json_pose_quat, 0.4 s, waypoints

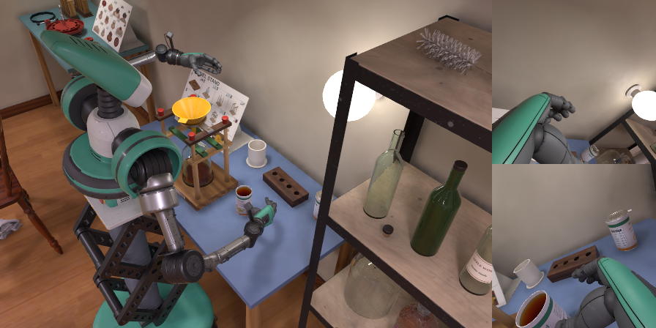R 432 -204 827, 25 89 -39, 96 -26 2, 73, tips 15 7 126, 21 94 127, 4 95 125, -12 99 121, -28 101 104. L 524 235 1193, 0 -98 -21, -100 0 0, 84, tips 15 3 125, 21 -97 126, 4 -96 126, -12 -97 122, -28 -96 107. Base. Camera -311 -1083 2045, 46 59 -66, 79 -61 1
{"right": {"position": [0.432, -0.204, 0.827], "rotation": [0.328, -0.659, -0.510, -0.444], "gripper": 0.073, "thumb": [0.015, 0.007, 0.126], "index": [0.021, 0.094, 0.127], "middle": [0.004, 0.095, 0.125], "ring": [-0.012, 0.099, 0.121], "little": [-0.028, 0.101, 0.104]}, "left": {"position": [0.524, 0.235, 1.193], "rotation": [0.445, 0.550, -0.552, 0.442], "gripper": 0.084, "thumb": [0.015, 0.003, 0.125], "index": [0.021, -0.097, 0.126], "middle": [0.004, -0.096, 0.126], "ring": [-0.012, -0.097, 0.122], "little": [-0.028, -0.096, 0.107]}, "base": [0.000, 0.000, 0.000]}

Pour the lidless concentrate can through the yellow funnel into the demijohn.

{"right": {"position": [0.414, -0.184, 0.809], "rotation": [0.346, -0.646, -0.504, -0.458], "gripper": 0.086, "thumb": [0.015, -0.004, 0.124], "index": [0.021, 0.099, 0.125], "middle": [0.004, 0.098, 0.125], "little": [-0.028, 0.099, 0.106]}, "left": {"position": [0.524, 0.235, 1.192], "gripper": 0.085, "thumb": [0.016, 0.003, 0.125], "middle": [0.004, -0.097, 0.126], "ring": [-0.013, -0.096, 0.122], "little": [-0.028, -0.097, 0.106]}}
